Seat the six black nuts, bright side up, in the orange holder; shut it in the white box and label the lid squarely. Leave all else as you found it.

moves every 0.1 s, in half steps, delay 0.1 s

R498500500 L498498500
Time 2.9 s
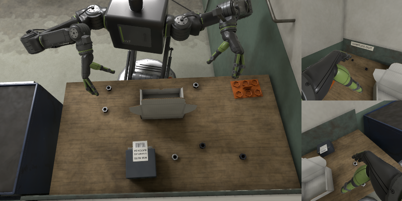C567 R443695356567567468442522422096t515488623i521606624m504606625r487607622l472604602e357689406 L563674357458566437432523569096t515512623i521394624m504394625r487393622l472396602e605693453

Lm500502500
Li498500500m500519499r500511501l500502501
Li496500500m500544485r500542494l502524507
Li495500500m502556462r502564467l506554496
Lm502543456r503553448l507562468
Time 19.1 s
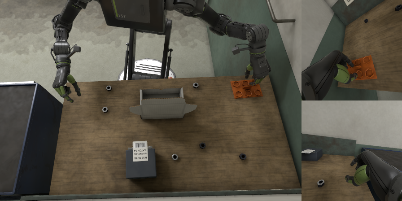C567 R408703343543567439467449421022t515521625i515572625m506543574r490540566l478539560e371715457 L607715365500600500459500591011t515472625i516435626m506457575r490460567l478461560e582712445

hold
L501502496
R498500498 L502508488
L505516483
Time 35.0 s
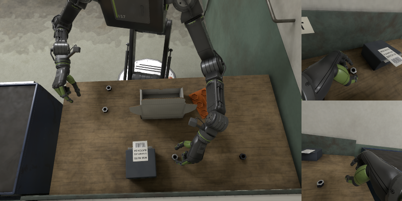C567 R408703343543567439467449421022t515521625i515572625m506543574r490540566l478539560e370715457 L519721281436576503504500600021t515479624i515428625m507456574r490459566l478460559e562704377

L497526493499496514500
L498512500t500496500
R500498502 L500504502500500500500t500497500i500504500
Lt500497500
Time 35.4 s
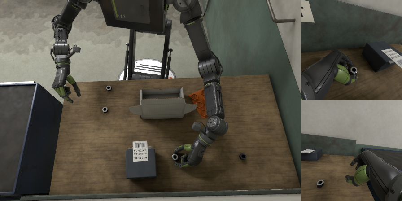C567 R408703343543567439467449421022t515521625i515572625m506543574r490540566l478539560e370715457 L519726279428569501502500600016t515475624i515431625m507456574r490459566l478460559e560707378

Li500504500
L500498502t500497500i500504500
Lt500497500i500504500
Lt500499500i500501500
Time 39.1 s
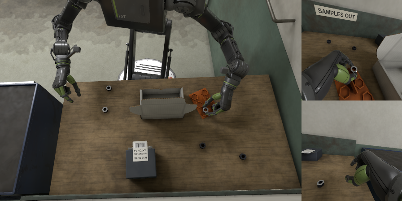C567 R408703343543567439467449421022t515521625i515572625m506543574r490540566l478539560e370715457 L556721331431570482474500597010t515471624i516436625m507455562r490458556l478458551e583713436

L498500502
hold
hold
L498504498502498500500
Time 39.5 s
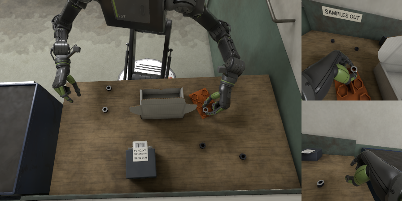C567 R408703343543567439467449421022t515521625i515572625m506543574r490540566l478539560e370715457 L556721331432570476467500594010t515471624i516436625m507455562r490458556l478458551e581714438

L496510497
L497512495
L497512493
L499510496
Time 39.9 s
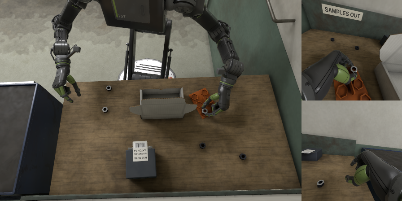C567 R408703343543567439467449421022t515521625i515572625m506543574r490540566l478539560e370715457 L555724331432570476466499594010t515471624i516436625m507455562r490458556l478458551e580715438

L498508500
hold
hold
L500502500t500491498i501509498
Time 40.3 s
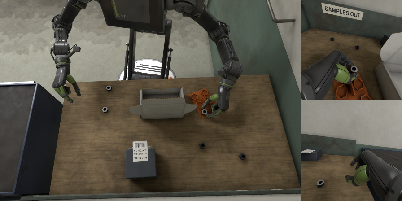C567 R408703343543567439467449421022t515521625i515572625m506543574r490540566l478539560e370715457 L555724330432570476466499594010t517471624i516436625m507455562r490458556l478458551e580715437

L498498500t500497499i500503499
L498488500t500501500i500499500
L496476501t500503500i500497500
L482460507500506498500
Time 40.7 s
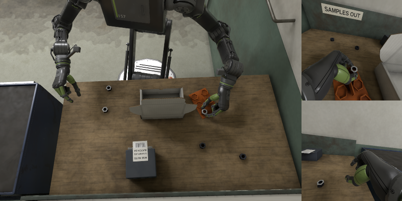C567 R408703343543567439467449421022t515521625i515572625m506543574r490540566l478539560e370715457 L555723330432570476466499594012t517472624i515435625m507455562r490458556l478458551e580715437

L465452516503514496500t500501500i501500500
L438456527503526492500t499505500i500496500m500501504r500502502l500501501
L418462536506534491500i500495500m500502507r500502506l500501503
L409464541508538489500m499501509
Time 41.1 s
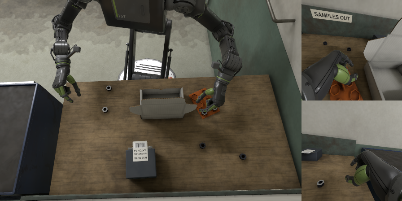C567 R408703343543567439467449421022t515521625i515572625m506543574r490540566l478539560e370715457 L545714335433573487479498598016t517475624i516432625m507456564r490459557l478459552e584712434

L407464540508538489500t499502500l501501506
L406468538506534491500m500500505r500500502l501500503
L404472537505530493500m500500502r500500502l500500503
L406480534505522495500m500500502l500500502e501486437
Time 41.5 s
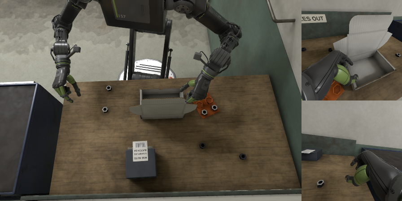C567 R408703343543567439467449421022t515521625i515572625m506543574r490540566l478539560e370715457 L525707344438578508505494600021t516478624i516428625m506457572r490460562l478460557e590705424

L405486532505516497500r500500502e487498435
L403492529504510501500i499500500r500500502e473510436
L402498525r500500502e458524440
L400506523501496504500l501501501e439542446
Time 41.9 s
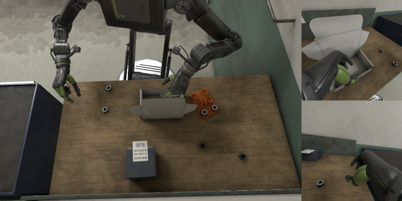C567 R408703343543567439467449421022t515521625i515572625m506543574r490540566l478539560e370715457 L504705351441579517516490598021t516478624i515428625m506457574r490460565l478460559e588704410

L399510520501490506500
L397514520501486508500
L399516520499484508500
L400518525497482504500
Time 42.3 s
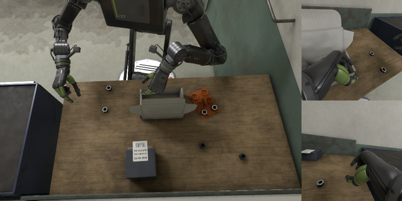C567 R408703343543567439467449421022t515521625i515572625m506543574r490540566l478539560e370715457 L481708355436576513508490599021t515478624i515428625m506457574r490460566l479461560e572715400

L402520527496480501500
L405524530494480497500
L405526534493478495500
L406526534493476493500
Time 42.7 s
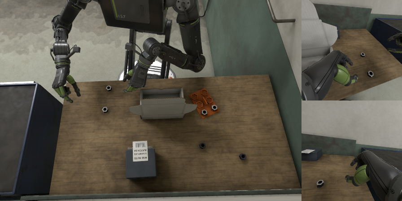C567 R408703343543567439467449421022t515521625i515572625m506543574r490540566l478539560e370715457 L459713361436577501494493600021t515478624i515428625m506457574r490460566l479461560e548725398

L410524535493476493500e393514519
L430520530493480495500e418506516
L451514522493486495500
L478506510
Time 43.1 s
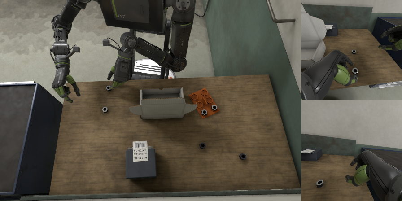C567 R407703343543567439467449421022t515521625i515572625m506543574r490540566l478539560e370715457 L441719367441579487478499597021t515478624i515428625m506457574r490460566l479461560e525729402

L496500501500498500500
hold
hold
hold
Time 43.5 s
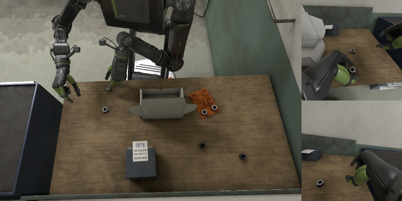C567 R408703343543567439467449421022t515521625i515572625m506543574r490540566l478539560e370715457 L440719367441580486476500597021t515478624i515428625m506457574r490460566l479461560e521729403

hold
hold
L504498501
hold
L504500501
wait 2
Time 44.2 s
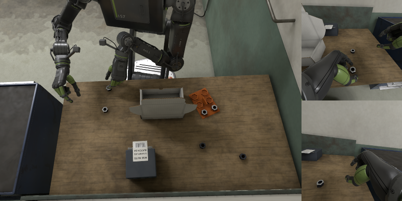C567 R408703343543567439467449421022t515521625i515572625m506543574r490540566l478539560e370715457 L440719367442580486476500597021t515478624i515428625m506457574r490460566l479461560e522729403

L503506496
L502516490500498500500
L503524484
L503528484t499496500i500505500
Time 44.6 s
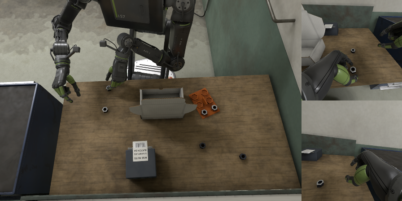C567 R408703343543567439467449421022t515521625i515572625m506543574r490540566l478539560e370715457 L440721366442580485475499597021t515478624i515428625m506457574r490460566l479461560e523730404

L504522491
L503514496
Lt500497500i500505500
Lt500497500i500505500
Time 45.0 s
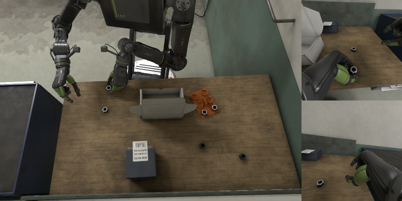C567 R408703343543567439467449421022t515521625i515572625m506543574r490540566l478539560e370715457 L440726364442580485475499597015t515475624i515432625m506457574r490460566l479461560e526730405

Lt500497500i500505500
L502500500t500497500i500505500
Lt501500500i500502500
L502498500t501495499i501506498r500500499l500500499
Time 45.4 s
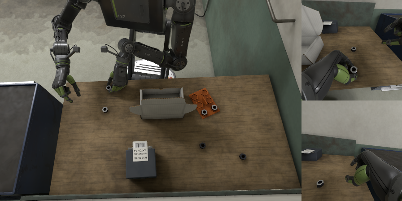C567 R408703343543567439467449421022t515521625i515572625m506543574r490540566l478539560e370715457 L440727364442580485475500597011t515473624i515436626m506457574r490460566l479461560e526730405

L502486500t501489497i502511496m500500497r500500497l500500497
L504470499t500486496i502513495l501500497e490494486
L522456490501500506500t501486496i502512496m500500497r500500497l501499497e503492482
L542446479504500513500t501486496i502513496m500500497r500500497l501499497e521494484
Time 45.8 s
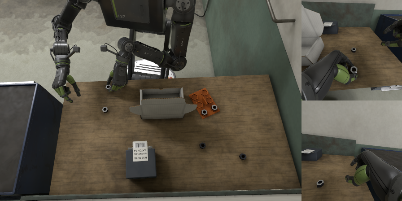C567 R408703343543567439467449421022t515521625i515572625m506543574r490540566l478539560e370715457 L440724364442580485475500597010t515472624i516438625m506457572r490460564l479461557e525730404

L565444469507500519500m500500497e543496487
L580444464510502524500m500500497r500500497l500500498e569490480
L584446460510502524500m500500497r500499497l500500498e584484476
L585446458510502524500e587476477
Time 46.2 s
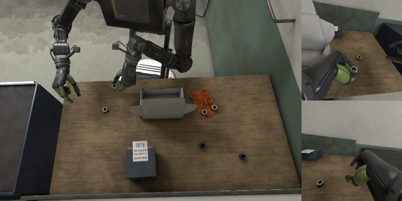C567 R408703343543567439467449421022t515521625i515572625m506543574r490540566l478539560e370715457 L453712358431572489476491597009t515471624i516438625m506457568r490460560l479460554e535728400

L582446460510502524500m500500497r500499498l500499498e581478488
L582446460510502526500e575480499
L584450462510502524500e572480507
L583456466509500520500m500499498r500499499l500499499e567478512
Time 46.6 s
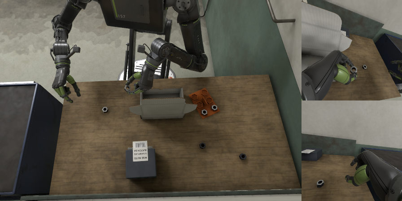C567 R408703343543567439467449421022t515521625i515572625m506543574r490540566l478539560e370715457 L470700349419558495480480596009t515471624i515438625m506456565r490459558l478459552e553723397

L583464470507500516500e562478517
L584474475504500511500
L585484479503498505500m500499499r500499499
L584494483502496500500
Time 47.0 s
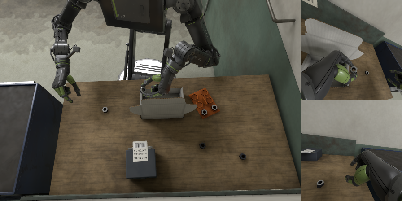C567 R408703343543567439467449421022t515521625i515572625m506543574r490540566l478539560e370715457 L489692342412548498483473595010t515471624i515438625m506455563r490458557l478458551e567719401

L586506487499494496500
L585516493496494489500
L586526499495492483500
L585536503494490479500
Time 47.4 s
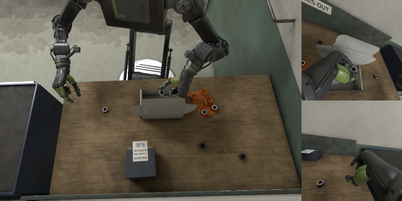C567 R408703343543567439467449421022t515521625i515572625m506543574r490540566l478539560e370715457 L508693339414551495479474594010t515471624i515438625m506455562r490458556l478458551e577715411

L584542505492490474500e518498568
L584544507493492472500
L584544507493492472500
L584546507490490474500
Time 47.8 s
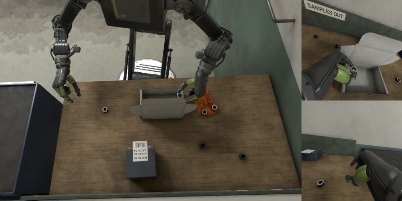C567 R408703343543567439467449421022t515521625i515572625m506543574r490540566l478539560e370715457 L527702340426565486469484594010t515471624i515438625m506455562r490458556l478458551e582713425

L582546507490490474500
L576546506492490474500
L554546504495494481500
L530542501498496489500
